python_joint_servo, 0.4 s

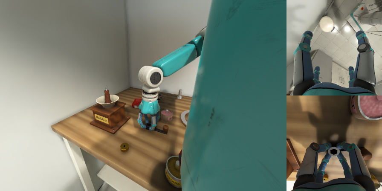R joints 31 86 -63 130 64 -66 -84, 276 -383 876, 0 -1 -100, -78 62 -1, 24, tips 0 -19 123, 18 0 123, 0 18 123, -19 0 123. L joints 27 110 -12 111 -66 97 -66, 323 483 1190, 0 0 -100, 0 -100 0, 126, tips 0 73 123, 73 0 123, 0 -73 123, -73 0 123. Torso joints 525. Base. Head -59 22. Camera 123 -79 1156, 47 -79 -38, -86 -51 0
right.servo_j([0.533, 1.497, -1.101, 2.277, 1.125, -1.149, -1.474])
right.gripper.move(0.024)
right.move_thumb(0.000, -0.019, 0.123)
right.move_index(0.018, 0.000, 0.123)
right.move_middle(0.000, 0.018, 0.123)
right.move_ring(-0.019, 0.000, 0.123)
left.servo_j([0.478, 1.926, -0.206, 1.935, -1.145, 1.686, -1.158])
left.gripper.move(0.126)
left.move_thumb(0.000, 0.073, 0.123)
left.move_index(0.073, 0.000, 0.123)
left.move_middle(0.000, -0.073, 0.123)
left.move_ring(-0.073, 0.000, 0.123)
torso.move(0.525)
base.move(0.000, 0.000, 0.000)
head.move(-1.031, 0.392)

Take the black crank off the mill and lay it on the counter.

right.servo_j([0.564, 1.550, -1.067, 2.328, 1.194, -1.175, -1.449])
right.gripper.move(0.031)
right.move_thumb(0.000, -0.022, 0.122)
right.move_index(0.021, 0.000, 0.122)
right.move_middle(0.000, 0.022, 0.123)
right.move_ring(-0.022, 0.000, 0.122)
left.servo_j([0.477, 1.929, -0.207, 1.935, -1.143, 1.684, -1.160])
base.move(0.000, 0.000, 0.001)
head.move(-1.029, 0.393)
